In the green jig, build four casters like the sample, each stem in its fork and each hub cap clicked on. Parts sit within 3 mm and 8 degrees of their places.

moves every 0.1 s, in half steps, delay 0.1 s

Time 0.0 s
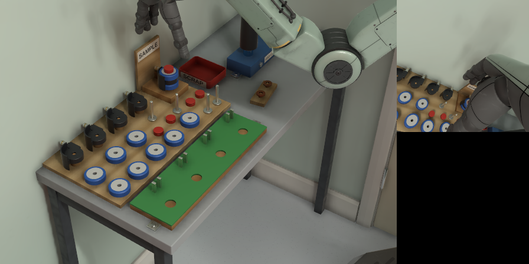C540 R476688552500600500432500573115t519487648i527625649m505626650r484626645e564687531

hold
B501500503
B503500511
B507500522
R499502499 B510500533
R497502497 B512500542
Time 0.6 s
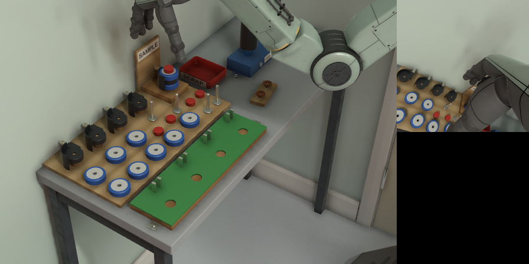C540 R472688543500600500427500569115t519487648i527625649m505626650r484626645e562687528

B514501549
B517501555
B518501558
R500500500 B518501560
B518501561
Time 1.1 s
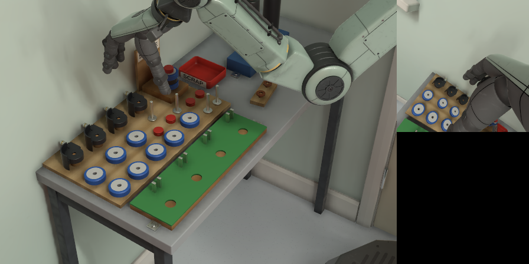C540 R463688510500600500414500552115t519487648i527625649m505626650r484626645e554687515

B518501559
B517501554
B515501548
B512501541
B510500532
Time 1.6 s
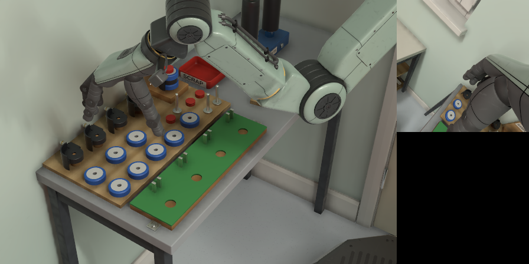C540 R461688478500600500406500534115t519487648i527625649m505626650r484626645e549687501

R501498501 B507500522
B503500512
R499500504
hold
hold
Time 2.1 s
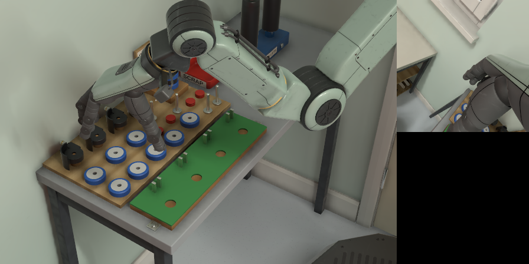C540 R461688472500600500404500529115t519487648i527625649m505626650r484626645e549687498

hold
hold
Rm500499500
Ri498500500m500482499r500490501
Ri495500500m500452485r500456495
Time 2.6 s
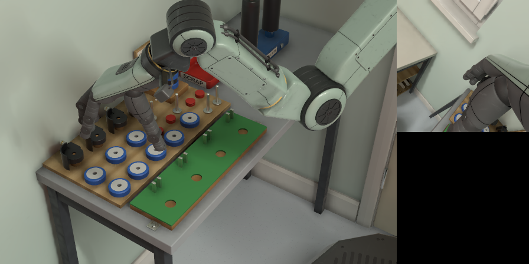C540 R461688472500600500404500529115t519487648i527625649m505621650r484624646e549687498

Ri493500499m502436458r502427464
Rm503450445r503439441
Rm503477458r503471447
Rm501494481r501494473
Rm500499494r500500490
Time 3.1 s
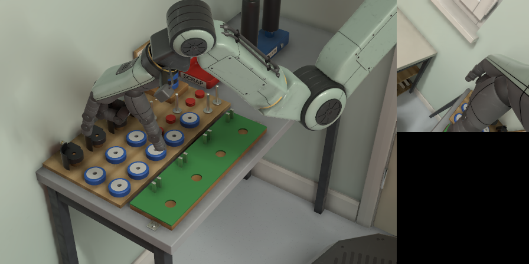C540 R461688472500600500404500530083t520487647i520625648m508553591r487548585e549687498

Rr500500494
hold
hold
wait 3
R500502506i500498501
R501512525t500504501i500490502
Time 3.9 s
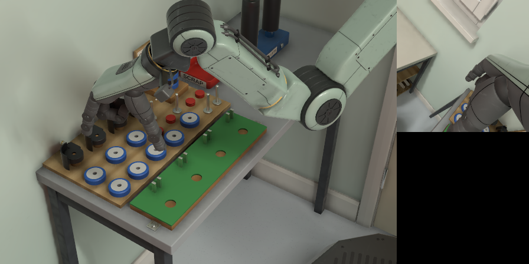C540 R461688472500600500404500529083t520487647i520625648m508553590r487548580e549688498

R502522551t500507501i500486501
R503532573t500510501i500486501
R504538586t500510500i500490500
R505542592500498503500t500510500i500490500
R503542590t500510500i500489500
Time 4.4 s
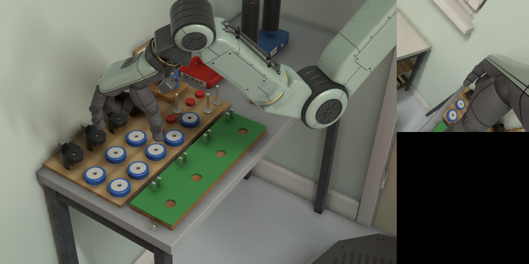C540 R462696490500600500404500529061t520499649i520606650m508553590r487548580e554696511

R503542590501500501500t500511500i500489500
R505542592501500501500t500511500i500489500
R505542592t500511500i500489500
R503542590501500501500t500511500i500489500
R503542590t500510500i500489500
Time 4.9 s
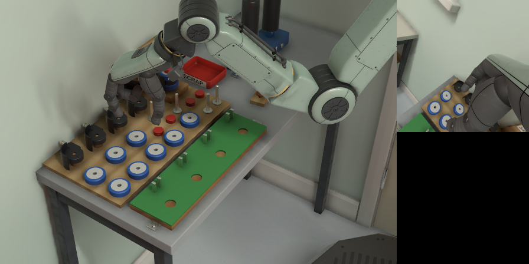C540 R463708516498600500404498528035t520516649i520589650m508552590r487548580e563704525

R505542592501500501500t500510500i501489500
R503544590500500503500t499510500i500495500
R503544590500500503500t500510500i500496500
R506542590503498503500t500499500
R506544590t501509498i502487497m500500498r500501499
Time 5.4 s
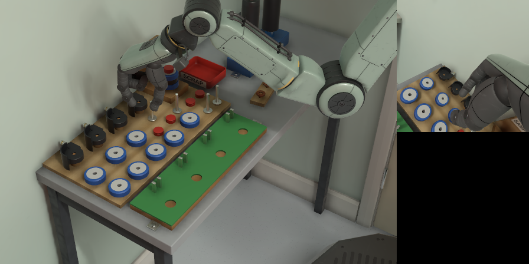C540 R464720541497600501404497528015t519531649i521578650m508552589r487548580e571709535

R503544590500500503500t500501500i500499500m500500501r500501500
R503544590500500503500t500504500m500500501r500500501
R505544589i500504500m500500501r500500501
R503544585501500501500t501513497i502489496m500500497r500500498
R503540576t500502500i500502500m500500499r500499500
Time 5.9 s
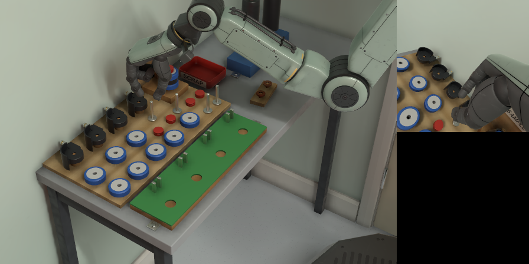C540 R466733566495600501404495526010t520534649i521574649m508553590r487549580e576710543

R504534564501500501500m500500501r500500501
R503526544r500500501
R501518528m500500501
R499510513
R500502503501500501500
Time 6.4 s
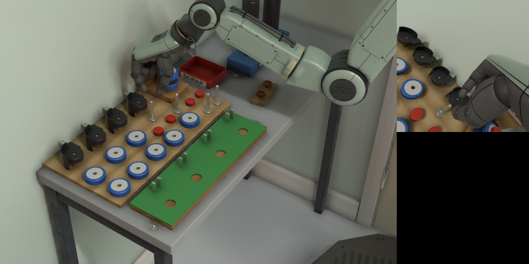C540 R466741580495600501404495526009t520536649i521576650m508553590r487548580e576710546

hold
hold
hold
hold
R498510496
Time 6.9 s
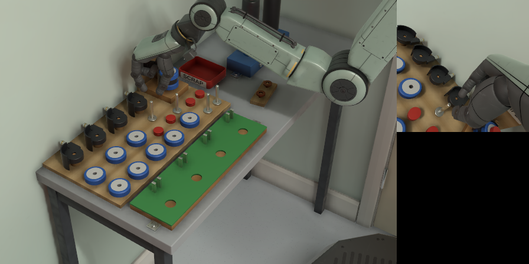C540 R466741580494600502404494526009t520536649i521576650m508553590r487548580e577710546

R497518492
R497528492
R497534494500498500500
R498534496
R499528499
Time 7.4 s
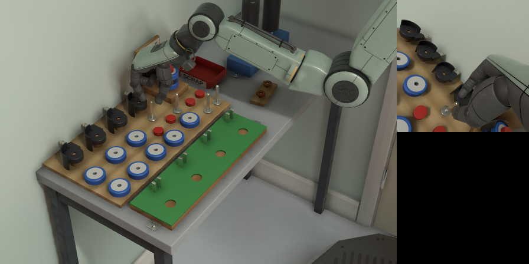C540 R465748578495600502403494525009t520536649i521576650m508553590r487548580e578710545

R500520500
R500510500t500502500
R500506500t500505500i500497500
hold
Rt500504500i500496500
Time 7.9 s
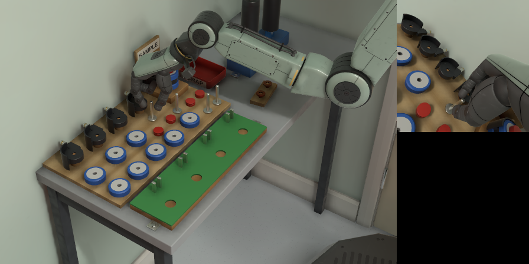C540 R465752578494600502403494525004t520540649i521574650m508553590r487548580e579711545

R500500500t500504500i500496500
Ri500496500
Rt499504500i500496500
Rt500504500i501496500
Rt500504500i501496500
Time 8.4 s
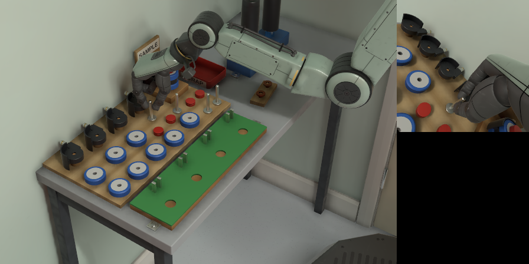C540 R465752578494600502403494525000t519544649i522569650m508553590r487548580e579711545

R501496499t500502499i500498499
R507480490t501507497i501494497m500500497r500500498
R512464476500498500500t501511496i501489496m500499496r500500496
R524460448500496497500t501512496i502489496
R536468424500492494500m500500496r500500496
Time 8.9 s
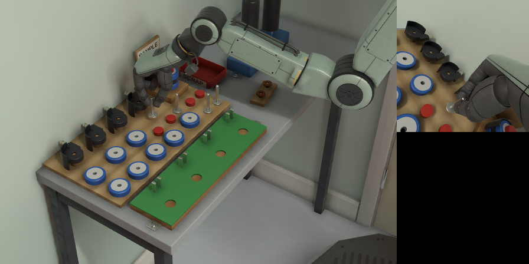C540 R468745572495600502403495524000t519546648i522567650m508552586r487549576e581712543

R544476412500492494500m500500496r500500497
R546484406497492494500m500500496r500500497
R546488406497490494500m500500496r500501497
R546492404498490493500
R546496404497490492500m500500496r500501497
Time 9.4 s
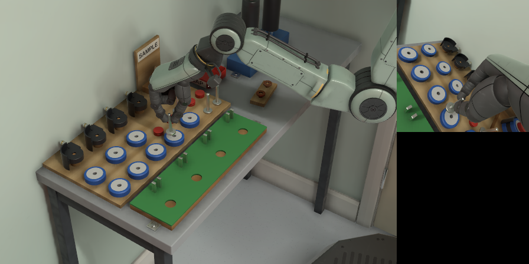C540 R481741546499600501401499516000t519546648i522567649m508552580r487549572e591715535

R546498406497490492500
R541500415498492493500t502511496m500501497r500501497
R534504428498492496500
R524508448
R516510468m500501499r500501499
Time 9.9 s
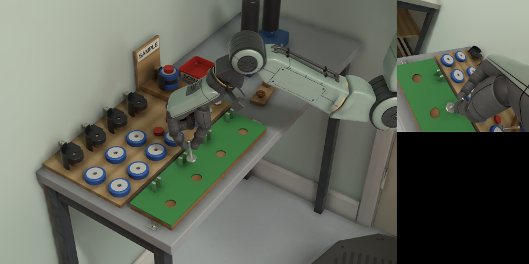C540 R491741525503600500400503509000t520546648i522567649m508553577r487551568e599716532

R507504484499500499500
R503502494
hold
R500500500
R500504500
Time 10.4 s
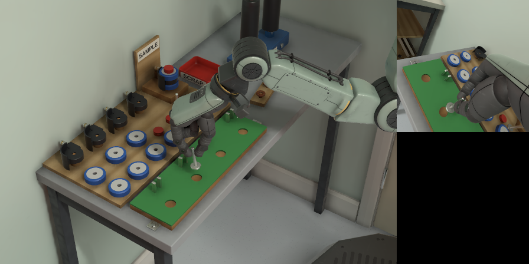C540 R492742523504600500400504509000t520546648i522567649m508554576r486551567e599717531

R503524500500498497500
R507544498498498496500
R506540500498500496500
R500522500500500497500
R493510502500500497500
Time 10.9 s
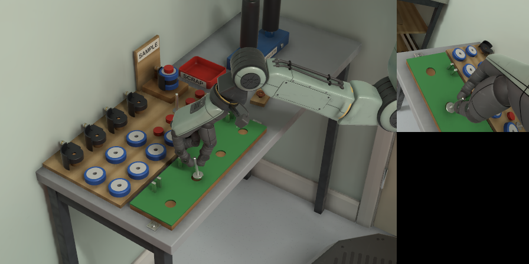C540 R493750523507600499401507508000t520546648i522567649m508554576r486551567e601717532

R492504500500500500500
R499504499502500510500
R508504500502500518500
R514502500502500521500
R514500500501500520500
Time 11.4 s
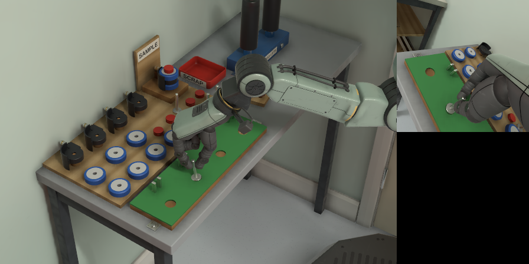C540 R493751523497600500400497508000t520546648i522567649m508554576r486551567e608717532

R508502500500500511500
hold
hold
hold
R500500500t501508498i501492498
Rt500503499i500497499
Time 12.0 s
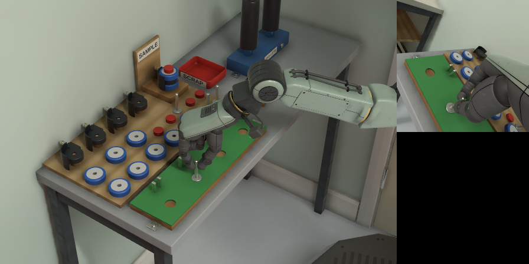C540 R494751523492600501401492508000t520546648i522568650m508554576r486551567e612717532

Rt500499500i500500499
Ri500501500
Ri500501500
R500494500t500499500i500501500
R500474500t500497500i500503500
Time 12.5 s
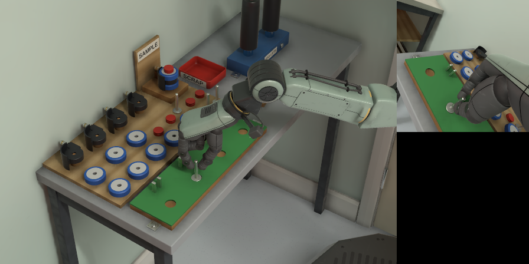C540 R494751523492600501401492508000t519544648i522569650m508554576r486551567e612717532

R499454504t500493500i499506500m500499503r500499503
R502452527m500498505r500497507
R506462552m500499509r500497508
R508474576500496500500r500498507
R508482595501496499500t500499500i500501500m500501505r500500505
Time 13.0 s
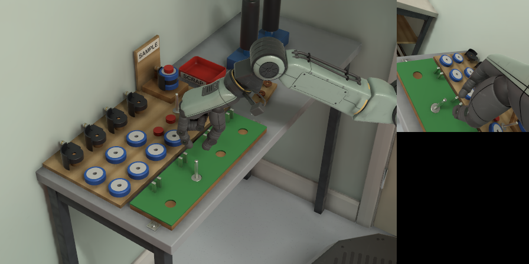C540 R495740533492600500401492507008t519537648i521576650m508552584r487548576e610717533

R509488602500496497500m500500503r500500504
R511492600500496497500m500500503
R511498600501496499500r500500501
R509500602501496499500m500500502
R511502600501496499500
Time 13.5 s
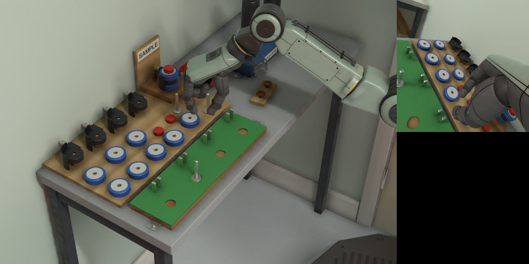C540 R498739562493600499400493502009t519537648i521576650m508553588r487548580e605717536

R510504597
R509506587501498499500
R508508573501498499500
R506510552
R503510532
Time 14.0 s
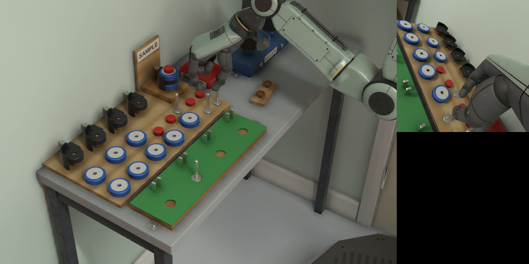C540 R501740584494600499400494500009t519537648i521576650m508552589r487548580e600716542

R500506514
hold
hold
hold
hold
R500518500
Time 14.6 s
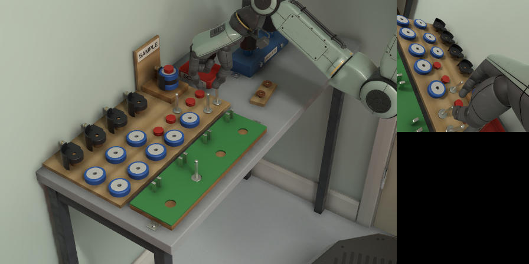C540 R501741585494600500400494500009t519537648i521576650m508552589r487548580e599716542

R501536501500498500500
R501542501
R500536500
R500524500
R500514500
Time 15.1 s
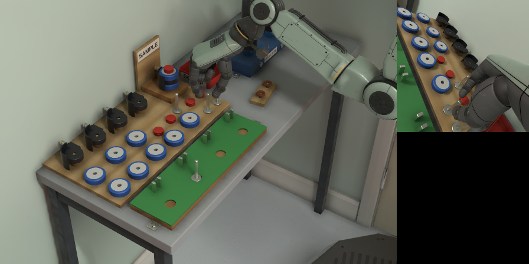C540 R501750586494600500400494499009t519537648i521576650m508552589r487548580e601716541

R500508500t500503501i500497501
hold
Rt500504500i500496500
Rt500506500i501494500
Ri501494500
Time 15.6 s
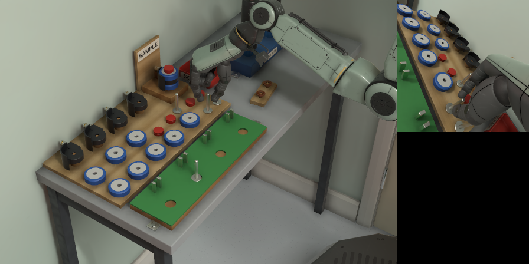C540 R501752586494600500400494499003t519540649i521573650m508553589r487548580e601716541

Rt500505500i501494500
Rt500505500i500493500
R500496500t500502499i500497499
R500480500t501507497i501493497m500500499r500500498
R504460496501496499500t501512495i502489495m500500496r500500496
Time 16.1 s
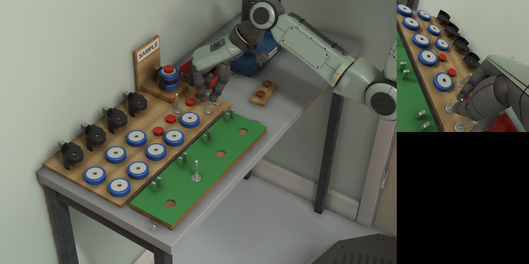C540 R501751586494600500400494499000t519544649i522567651m508553589r487548580e601716541

R526454469500488494500t501514495i502487495
R549460442500480492500m500500496r500500496
R558474431501476490500m500500496r500500497
R560484433501478490500t503512497m500500496r500500497
R552494442500480492500m500500496r500501497
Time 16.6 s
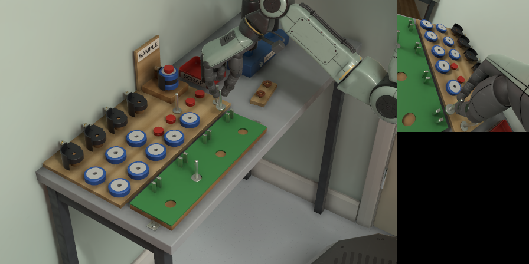C540 R512741573500600501401500484000t518545648i522566650m508553583r487548574e607717536

R542500452500484492500
R530506465500490494500m500500496r500501497
R519510480498494496500
R510508490m500501497r500501497
hold
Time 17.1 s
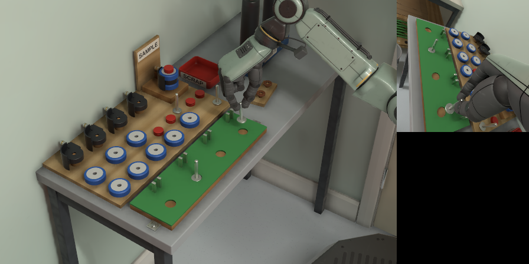C540 R521741563504600502404505474000t518545649i522566650m508553578r487550569e612717533

hold
Rt504512496i502488496m500500499r500502499
R500504500
R501526501
R501546501500500497500
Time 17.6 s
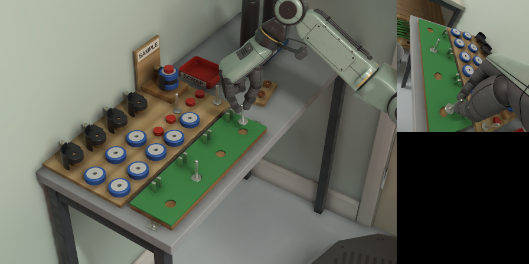C540 R521743563504600501404505474000t519545648i522567650m508554576r486552567e613717532

R499540501501500496500
R497522500503500497500
R493510499
R493506499
R500506500497500509500
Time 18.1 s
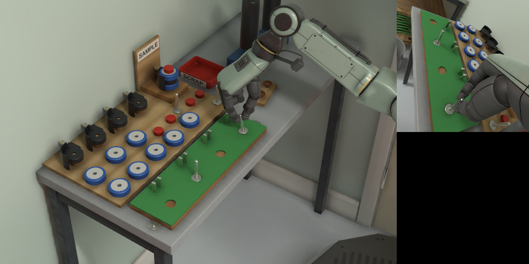C540 R520750563507600502404507474000t519546648i522567650m508554576r487552567e613717532

R509508503495500517500
R514508502495500520500
R513508501495500517500
R507508501496500510500
hold
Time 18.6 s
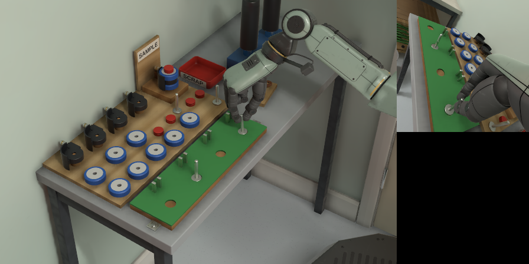C540 R522750564493600498404492474000t519546648i522567650m508554576r487552567e620717527

hold
R494482497504500487500
R487460496506500476500
R489466498505500483500
R497488500501500493500
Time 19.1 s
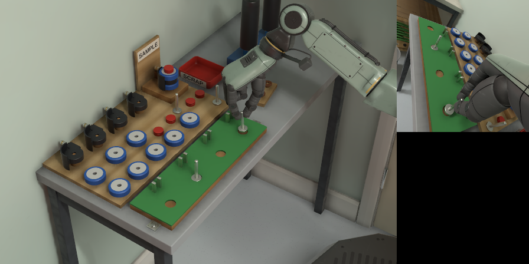C540 R520745563502600501404502474000t519546648i522567650m508554576r487552567e614717532

hold
hold
R500514500501500499500
R497526500501500496500
R497526500501500496500
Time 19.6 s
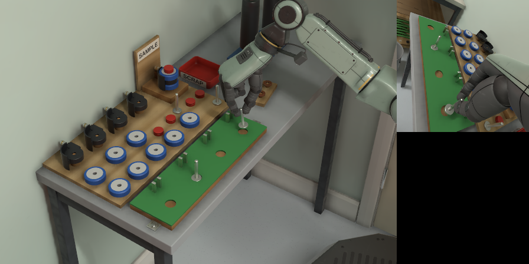C540 R521747563505600501404505474000t519546648i522567650m508554576r487552567e613717532

R497518500503500497500
R496510499
R493508499500500500500
R500508500497500509500
R509506503495500517500
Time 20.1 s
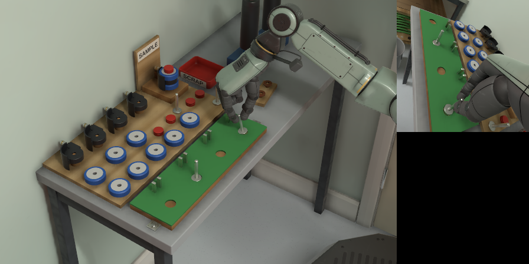C540 R519750563506600502404506474000t519546648i522567650m508554576r486552567e614717532

R514506502494500519500
R513508501494500519500
R506508503
R501506501
R499506499500500500500
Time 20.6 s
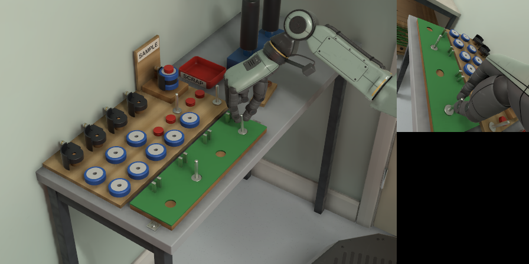C540 R521750564492600498404492474000t519546648i522567650m508554576r486552567e619717527

hold
R500502500501500499500
R494482497504500487500
R487462496505500477500
R490468499505500483500
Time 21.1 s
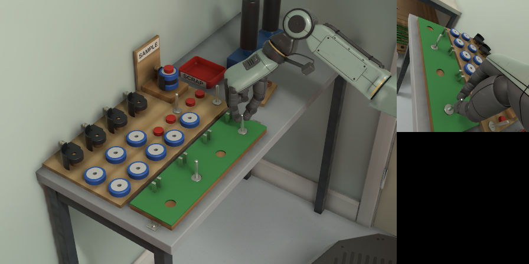C540 R521748563499600500404499474000t519546648i522567650m508554576r487552567e615717531

R497486500
hold
hold
R503514500500500497500
R503528500
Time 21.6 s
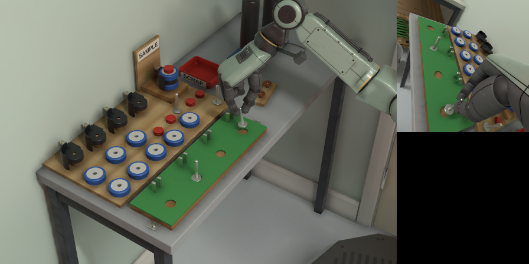C540 R520745563504600501404504474000t519546648i522567650m508554576r486552567e613717532

R500528500501500496500
R499518499501500496500
R494510497
R491504497
R500504500497500509500
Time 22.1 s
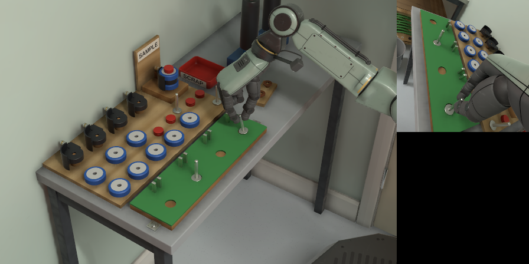C540 R520750563507600502404508474000t519546648i522567650m508554576r486552567e613717532

R509506503496500519500
R513506504495500520500
R513508501495500517500
R507508501498500511500
hold
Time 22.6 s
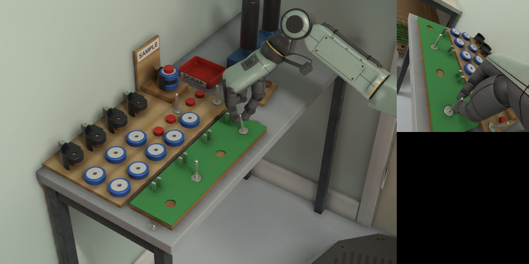C540 R521750563493600498404493474000t519547648i522568651m508554576r486552567e620717527

hold
R494482500502500486500
R489462498505500474500
R490468499505502483500
hold
